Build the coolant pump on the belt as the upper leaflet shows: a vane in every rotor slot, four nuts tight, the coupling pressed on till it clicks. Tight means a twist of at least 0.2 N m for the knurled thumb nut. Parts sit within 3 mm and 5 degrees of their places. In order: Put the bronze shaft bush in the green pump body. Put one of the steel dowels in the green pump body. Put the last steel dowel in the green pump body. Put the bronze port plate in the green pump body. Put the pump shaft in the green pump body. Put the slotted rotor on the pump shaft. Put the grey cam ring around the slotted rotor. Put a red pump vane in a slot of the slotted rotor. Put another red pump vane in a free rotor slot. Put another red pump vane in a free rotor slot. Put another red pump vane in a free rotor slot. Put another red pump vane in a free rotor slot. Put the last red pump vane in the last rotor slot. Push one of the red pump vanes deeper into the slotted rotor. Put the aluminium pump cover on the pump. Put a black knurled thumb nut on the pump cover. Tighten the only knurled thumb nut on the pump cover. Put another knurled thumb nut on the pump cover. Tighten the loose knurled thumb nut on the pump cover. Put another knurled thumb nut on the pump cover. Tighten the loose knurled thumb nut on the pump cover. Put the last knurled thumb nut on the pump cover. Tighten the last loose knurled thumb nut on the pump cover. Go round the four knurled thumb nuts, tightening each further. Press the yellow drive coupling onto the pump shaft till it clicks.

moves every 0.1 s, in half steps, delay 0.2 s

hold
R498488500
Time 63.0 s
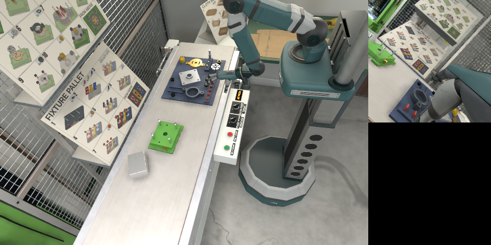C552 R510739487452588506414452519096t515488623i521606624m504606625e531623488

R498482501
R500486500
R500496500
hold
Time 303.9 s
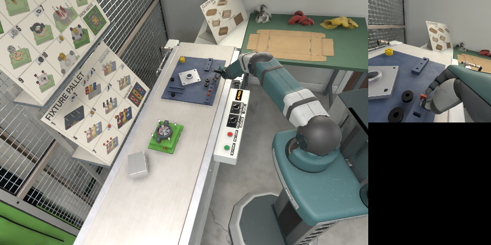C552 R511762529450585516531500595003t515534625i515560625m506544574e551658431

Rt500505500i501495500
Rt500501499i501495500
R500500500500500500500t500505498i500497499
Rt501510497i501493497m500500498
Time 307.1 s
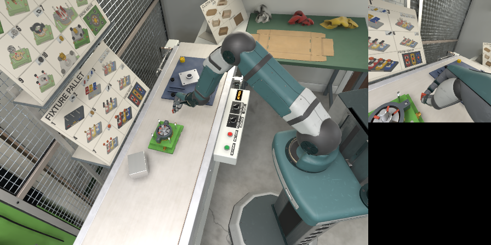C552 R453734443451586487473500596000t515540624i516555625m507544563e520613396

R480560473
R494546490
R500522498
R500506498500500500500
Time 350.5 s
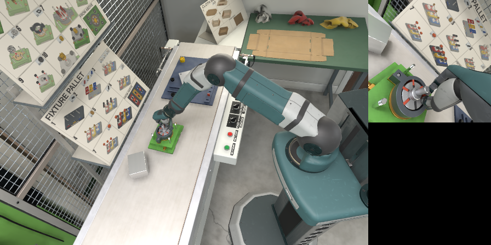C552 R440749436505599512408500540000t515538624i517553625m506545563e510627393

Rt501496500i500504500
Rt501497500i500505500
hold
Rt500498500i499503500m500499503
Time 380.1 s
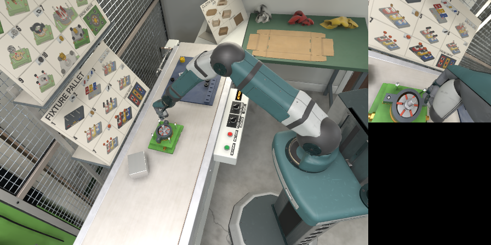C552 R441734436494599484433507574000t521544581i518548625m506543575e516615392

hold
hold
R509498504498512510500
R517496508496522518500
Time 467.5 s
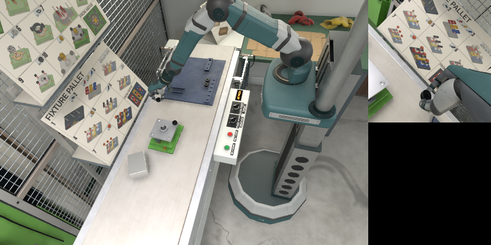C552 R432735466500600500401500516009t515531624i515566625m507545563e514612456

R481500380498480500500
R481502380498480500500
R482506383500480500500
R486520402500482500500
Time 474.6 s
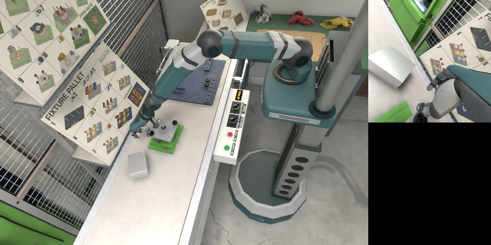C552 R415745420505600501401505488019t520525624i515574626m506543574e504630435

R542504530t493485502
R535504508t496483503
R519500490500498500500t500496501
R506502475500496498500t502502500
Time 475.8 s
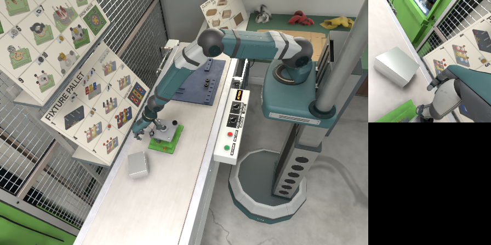C552 R417746416506600501401506485024t516519625i515574626m506543574e505630433

R504500536500506502500
R516500545500508502500
R526502549500508500500
R535502543500506498500t493491502
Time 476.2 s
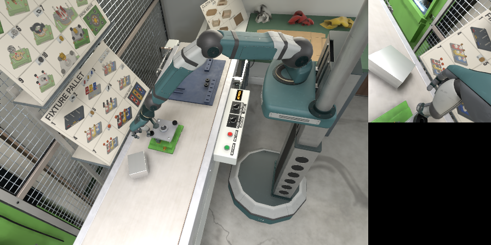C552 R415746420505600501401505488018t520525624i515574626m506543574e504630435

R540504530t492485503
R535504508t496482503
R521500490500498500500t500495500
R508502475500496500500t502501500
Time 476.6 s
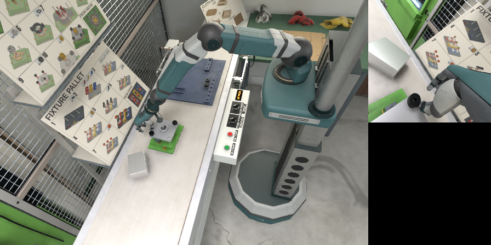C552 R420746428505600500400505492021t514523624i515574626m506543574e505627438

R496500466500494500500
R483498457500492500500
R476500453500492500500t501502500
R468500460500494500500t503506499
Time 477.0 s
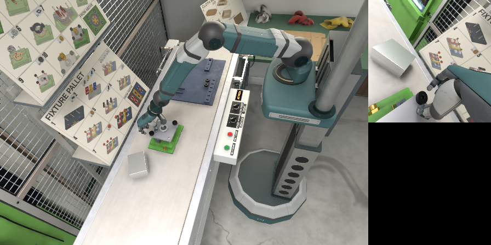C552 R422746424505600501401505490025t514518625i515574626m506543574e506626436

R464498471t503510499
R471500491t501508499
R482500508500502500500t499502500
R494500525500504500500t499499500
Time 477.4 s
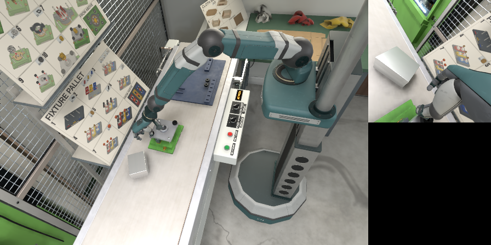C552 R416746416505600501401506485023t516520624i515574626m506543574e504632433

R504500536500506502500
R516500545500508502500
R528500548500508500500
R535502543500506498500t494491501
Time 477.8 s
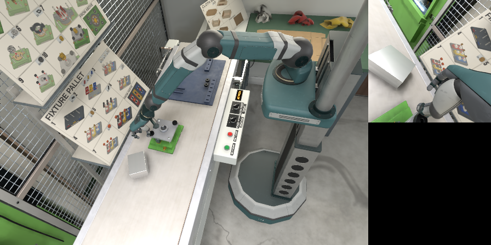C552 R415746420505600501401505489018t520525624i515574626m506543574e504631435

R540504532t493484502
R529504515t496481503
Rt499494501
Rt501501500
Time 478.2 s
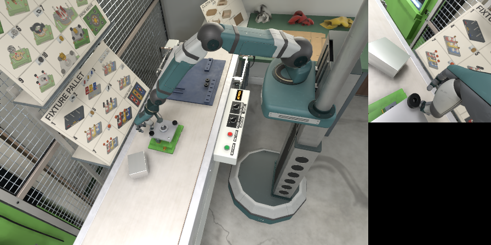C552 R421746428505600500400505492023t514520624i515574626m506543574e506626438

Rt502504500
hold
R507500496t501502500
R511500486500498500500
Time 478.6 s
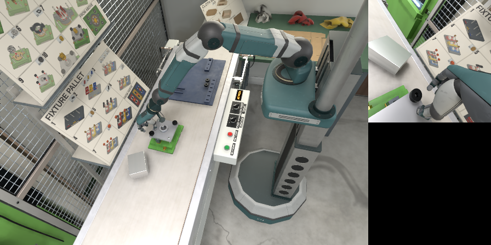C552 R421746428505600501400505492025t514518625i515574626m506543574e506626438

R506500475500496500500
R496500464500494500500
R486500456500494500500
R476500453500492500500
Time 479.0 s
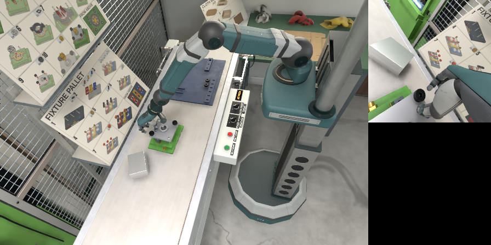C552 R422746425505600501401505490023t515520625i515574626m506543574e506626436

R468498460
R464498471500496502500t503509499
R471500491t501508499
R482500508500502500500t500502500
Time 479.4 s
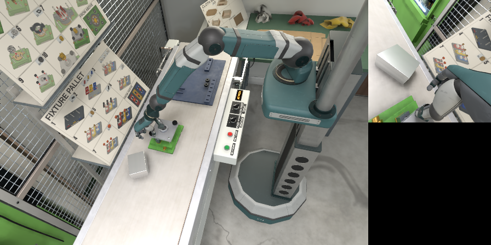C552 R418746416505600501401505486026t516517625i515574626m506543574e505631433

R494500525500506500500t499499500
R504500536500506500500
R514500544500506500500
R526500549500508500500
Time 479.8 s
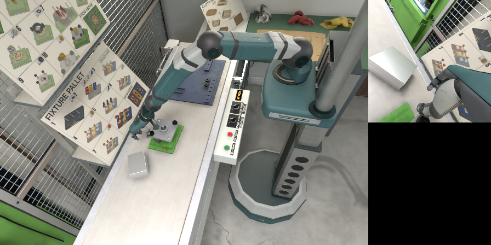C552 R414746419505600501401505488022t517522624i515574626m506543574e504632434

R535502543500506500500t492491501
R542504530t492485502
R535504508t496483503
R519500490t500495501
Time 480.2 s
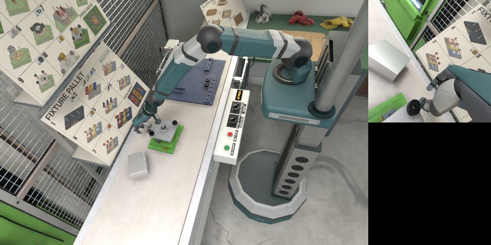C552 R419746427505600500400505492017t515527623i515574626m506543574e505627438

R506502475500496500500t502501500
R496500466500494500500
R485498458500492500500t502503500
R478500454500492500500t501502500
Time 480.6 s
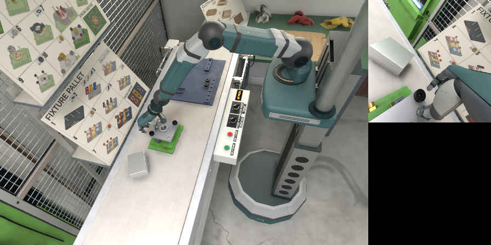C552 R422746425505600500401505490026t514518625i515574626m506543574e506626436

R468500460500494500500t502506500
R464500471t502509499
R471500491t501508499
R482498508500502500500t500502500
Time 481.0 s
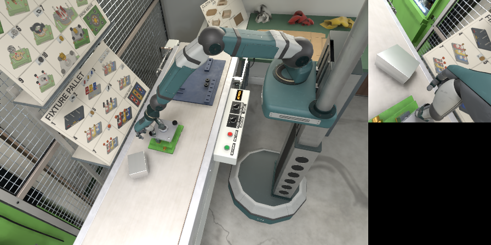C552 R419746417505600501401505486028t515515625i515574626m506543574e505629433

R494498525500504500500t500499500
R504500536500506500500t499498500
R515500542500506500500
R526502547500508500500
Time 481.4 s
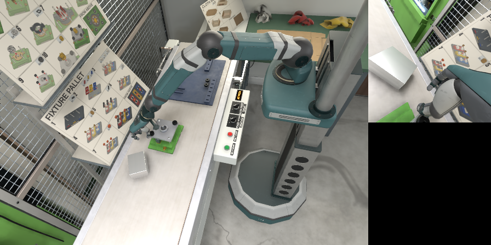C552 R414746419505600501401505487021t517522624i515574626m506543574e504632434

R535504543500506500500t493491501
R542506532t492485502
R539504511t493480503
R521498490500498500500t499492501
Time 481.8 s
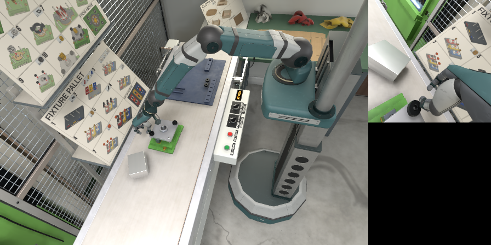C552 R418746427505600500400505492013t516530623i515574626m506543574e505627438

R506500475500496500500t501500500
R496502464500494500500t503504500
R485500458500492500500
R476500455500492500500
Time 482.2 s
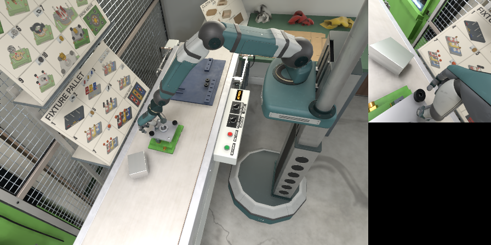C552 R423746426505600500401505491027t513517624i515574626m506543574e506626437

R468498462500494500500
R464498471t502509499
R472500489t500508499
R482500508500502500500t500502500
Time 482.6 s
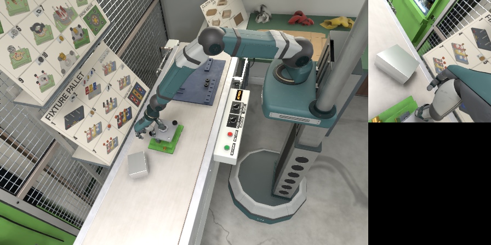C552 R418746417505600501401505486026t516517625i515574626m506543574e505631433

R494500525500504500500t499499500
R504500536500506500500
R515498542500506502500
R526500549500508500500
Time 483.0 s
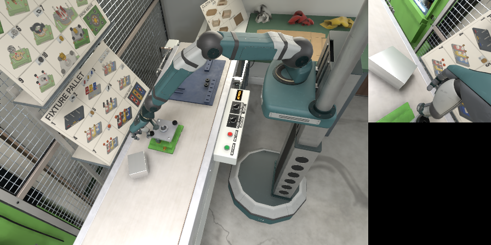C552 R414746419505600501401506487022t517522624i515574626m506543574e504632434

R535502545t492492501
R540506532500504498500t490485503
R539506511t492480503
R523498491500498500500t498492501
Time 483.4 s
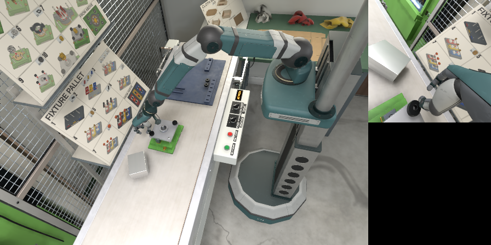C552 R419746427505600500400505492014t516530623i515574626m506543574e505627438

R506500475502494500500t502500500
R496502464500492500500t503503500
R485500458500492500500t502503500
R476500453500494500500
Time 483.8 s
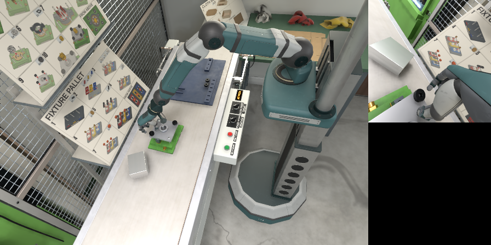C552 R422746425505600501401505490026t514517625i515574626m506543574e506626436

R468498460500494500500t502505500
R464498471t502509499
R471500491t501509499
R482500508500502500500t500502500
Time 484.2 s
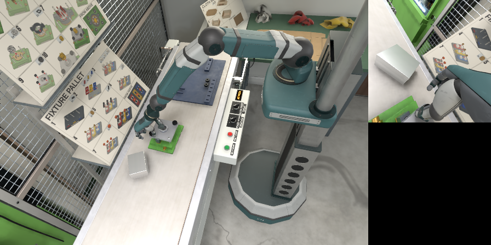C552 R418746416505600501401505486026t515517625i515574626m506543574e505631433

R494498525500504502500
R504498536500506502500t499498500
R517500543500508500500
R526502547500508500500
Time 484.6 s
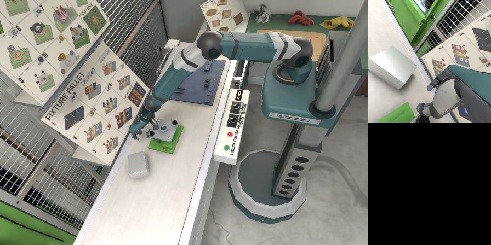C552 R414746419505600501401505487022t516522625i515574626m506543574e504632434

R535504545500506498500t492492501
R539504534t489485502
R538506515t490478503
R523498491t498490501
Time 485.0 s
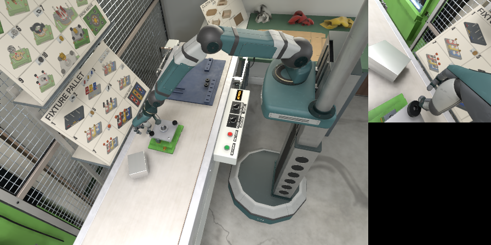C552 R418746427505600500400505493011t517532622i515574626m506543574e505627438

R509502471500496500500t502499500
R496502462500492500500t503503500
R485500458500492500500
R476498455500492500500t501503500
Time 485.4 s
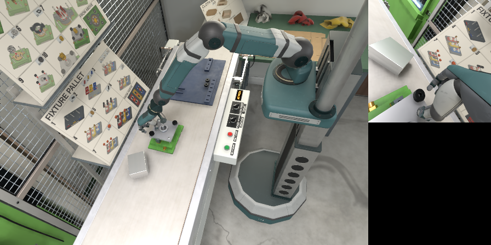C552 R423746425505600500401505491026t514517624i515574626m506543574e506626436

R468498460
R464498471500496500500t502509500
R477500484500498500500t500508500
Rt500502500
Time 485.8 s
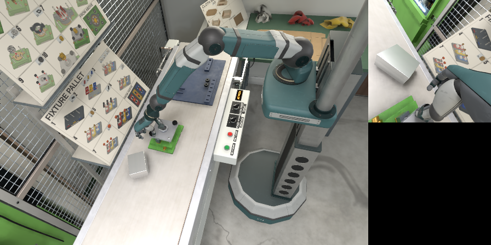C552 R418746416505600501401505486026t515517625i515574626m506543574e505631433

hold
R500500500t500498500
R498500500
R500488500
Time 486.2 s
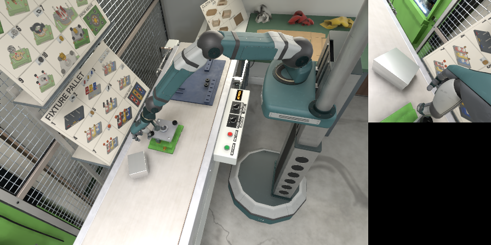C552 R416746415505600501401505485022t516521625i515574626m506543574e504632432

R501472502
R506452508500502500500
R512438517498504500500
R533450545496512501500
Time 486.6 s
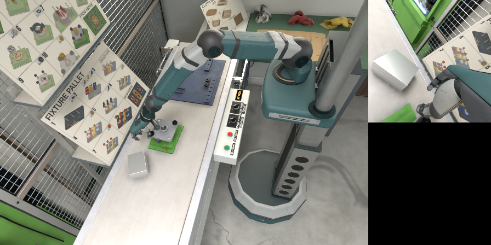C552 R416743415505600501401505485023t516520625i515574626m506543574e506627433

R557472575494522501500
R569490592492526500500
R570498594492528500500
R570502594492528500500
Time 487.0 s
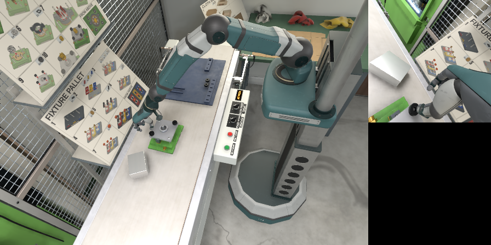C552 R424734426504600497400504496023t516520625i515574626m506543574e511615439

R570500594494528501500
R570500596494530501500
R571500599494532501500
R572502597493532503500
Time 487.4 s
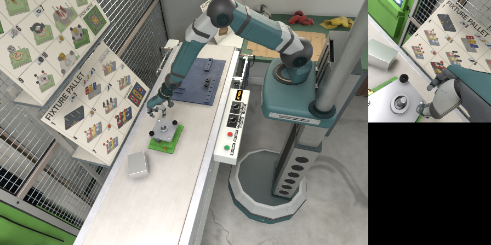C552 R439734445502600491401503516023t516520625i515574626m506543574e516607448

R570502594493532503500
R572500597493532503500
R572500597495534503500
R574500597495534505500
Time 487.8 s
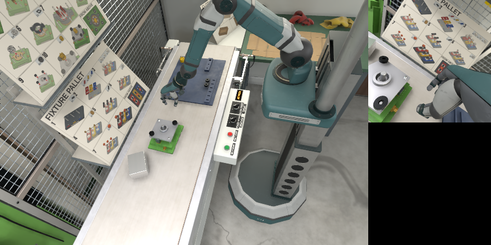C552 R453734464497599485408503539023t516520625i515574626m506543574e521602458

R574502597495534505500
R572502597495536505500
R572502597495536505500
R574502597495536505500
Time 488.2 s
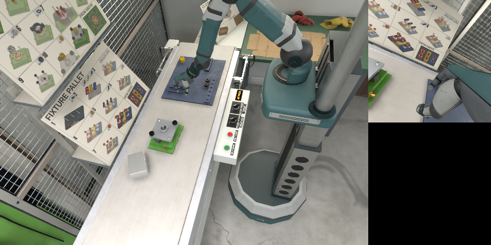C552 R466734480490598483418502557023t516520625i515574626m506543574e526600465

R576504598497536505500
R574514595497536505500
R573526593497536505500
R569540590499536506500
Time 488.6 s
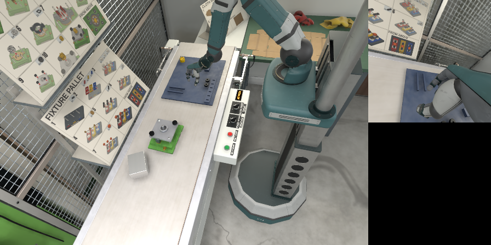C552 R482734501480597483438501579023t516520625i515574626m506543574e533600479

R568552588499534506500
R565560583499532506500
R560564578501530506500
R551556565501524504500
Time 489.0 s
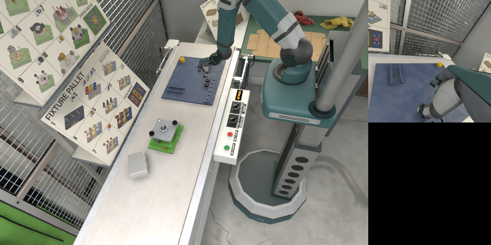C552 R495743519472595486460501591023t516520625i515574626m506543574e535608493

R542546551501518504500
R526526531501510502500
hold
hold
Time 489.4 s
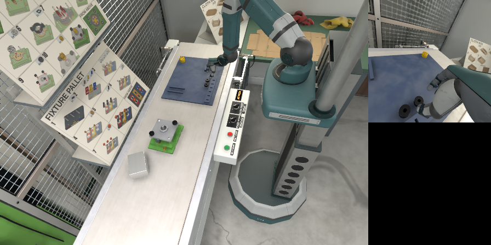C552 R504754531467594491475500597023t516520625i515574626m506543574e537618503

hold
hold
R486508497499502504500t500501500i500499500
R473518492498502508500
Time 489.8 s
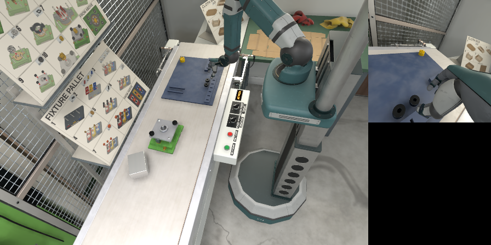C552 R505754531467594492475500597023t516520625i515574626m506543574e537618503

R476532490
R485538494499500504500
R495534497
R500526498
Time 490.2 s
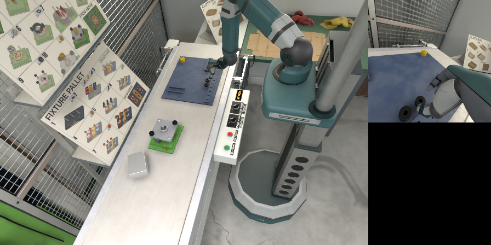C552 R501759530464593491476500597022t516521625i515573626m506543574e533624504

R500514498
hold
R500500502
hold
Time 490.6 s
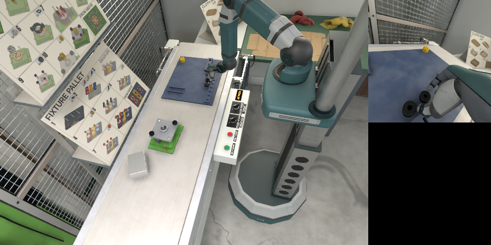C552 R500763530463592491476500597022t516521625i515573626m506543574e532628505

Rt500506500i500494500
hold
Ri500494500
Rt500505500i500493500
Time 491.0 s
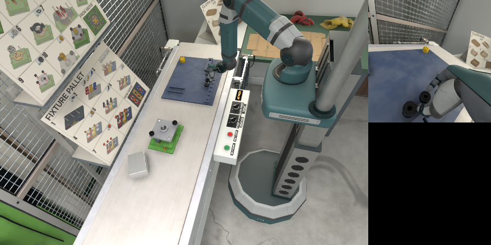C552 R500763530463592491476500597021t516522625i515572626m506543574e532628505

Rt499505500i500494500
Rt499505500i500493500
Rt500504498i501494498
Rt501509497i502490496m500500497
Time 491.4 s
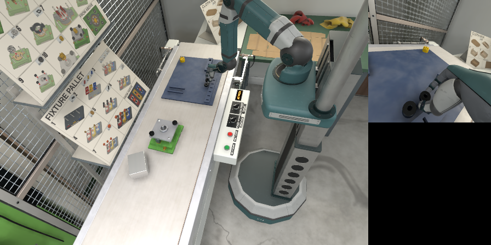C552 R500763530463592491476500597012t516528625i515565626m506543574e532628505

Rt501514496i502486495
Rm500500497
Rm500500497
Rm500500497
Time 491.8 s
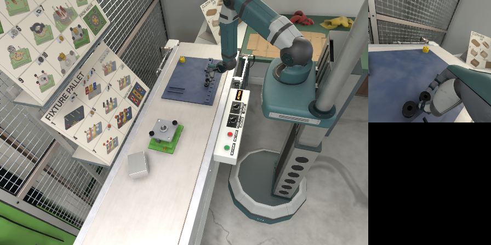C552 R500763530463592491476500597010t515528624i516563625m506544572e532628505

Rm500500497
R500496500
R500476498m500500497
R497452493500498500500
